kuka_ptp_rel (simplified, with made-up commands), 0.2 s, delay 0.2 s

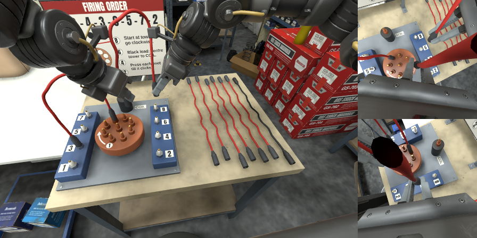R joints 114 25 -99 103 -51 19 101, 537 -21 210, 10 54 -84, 98 -20 -1, 18. L joints 125 24 -96 125 -65 3 160, 485 65 237, 41 -31 -86, -60 -80 0, 18. Torso joints 668. Base. Head -10 48. Camera 127 -13 513, 66 -12 -74, -18 -98 0

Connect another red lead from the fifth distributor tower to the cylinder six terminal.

R: PTP_REL {A1 -2.49, A2 -0.34, A3 -0.61, A4 0.76, A5 0.73, A6 -2.93, A7 -0.65}
R: GRIP(0.0)
L: PTP_REL {A1 -3.44, A2 0.91, A3 -2.33, A4 -2.51, A5 -0.12, A6 -4.51, A7 -0.60}
L: GRIP(0.2)
